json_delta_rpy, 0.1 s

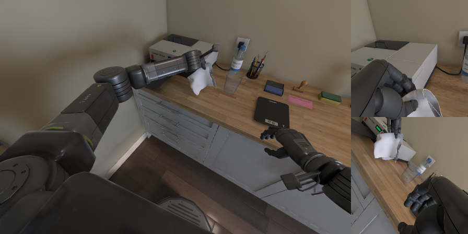R 392 -185 1063, 38 17 -91, 82 38 42, 28, tips 15 25 124, 21 68 125, 4 68 125, -13 69 122, -28 71 109. L 747 137 1105, 53 -34 -78, -79 -53 -30, 0, tips 14 -36 124, 23 -51 125, 4 -51 126, -12 -47 122, -28 -49 109. Base. Head 22 50. Camera 64 28 1477, 59 24 -77, 38 -93 0

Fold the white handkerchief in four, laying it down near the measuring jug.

{"left": {"position": {"x": -1.5, "y": -0.6, "z": -4.7}, "rotation": {"roll": 1.5, "pitch": -1.3, "yaw": -0.1}}}
